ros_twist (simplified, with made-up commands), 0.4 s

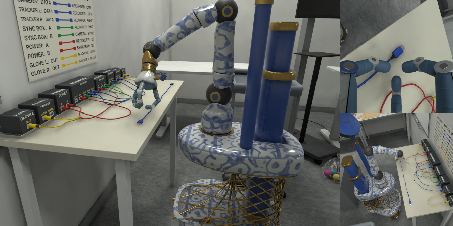R 348 212 846, 1 60 -80, 87 38 30, 22, tips 0 -20 132, 16 10 132, -16 10 132. Base. Camera 74 1070 1156, 18 -92 -35, -98 -19 1

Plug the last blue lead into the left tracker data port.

twist: {linear: {x: -0.004, y: 0.004, z: -0.004}, angular: {x: -0.01, y: -0.01, z: 0.01}}
gripper: {position: 0.023}
thumb: {thumb_x: 0.000, thumb_y: 0.000, thumb_z: 0.000}
index: {index_x: 0.000, index_y: 0.000, index_z: 0.000}
middle: {middle_x: 0.000, middle_y: 0.000, middle_z: 0.000}
cmd_vel: {linear: {x: 0.000, y: 0.000}, angular: {z: 0.000}}
